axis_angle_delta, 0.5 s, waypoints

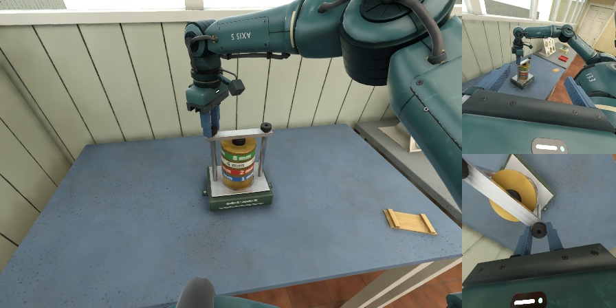R 564 -23 256, 0 -1 -100, -81 59 0, 29. L 239 271 491, 50 -85 -16, -86 -50 -3, 110. Base. Head -8 40. Camera 114 -12 547, 76 -11 -64, -14 -99 0

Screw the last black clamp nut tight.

right position: 0.0 0.0 0.0; rotation: 0.00 -0.08 1.00 0.2; gripper: 3.9
left position: 0.0 0.0 0.0
base: -0.1 0.1 0.0
